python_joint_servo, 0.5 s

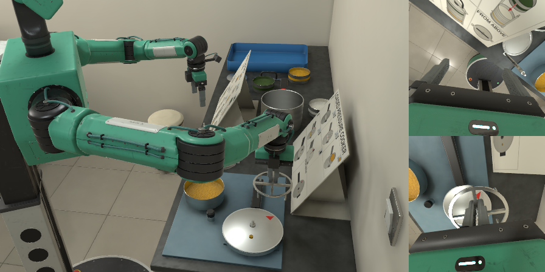R joints 94 44 -110 86 94 -73 -21, 655 -293 1030, 0 0 -100, 89 -46 0, 5. L joints 61 44 -59 107 72 -105 55, 562 229 1075, 0 0 -100, 0 -100 0, 110. Torso joints 774. Base. Camera 209 -1220 1877, 21 81 -55, 96 -28 -5
right.servo_j([1.638, 0.762, -1.918, 1.507, 1.638, -1.270, -0.370])
right.gripper.move(0.005)
left.servo_j([1.057, 0.762, -1.025, 1.867, 1.261, -1.832, 0.962])
left.gripper.move(0.110)
torso.move(0.774)
base.move(0.000, 0.000, 0.000)

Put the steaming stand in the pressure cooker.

right.servo_j([1.639, 0.759, -1.918, 1.505, 1.639, -1.273, -0.370])
right.gripper.move(0.000)
left.servo_j([1.056, 0.764, -1.024, 1.865, 1.262, -1.830, 0.960])
base.move(0.065, 0.125, 0.003)
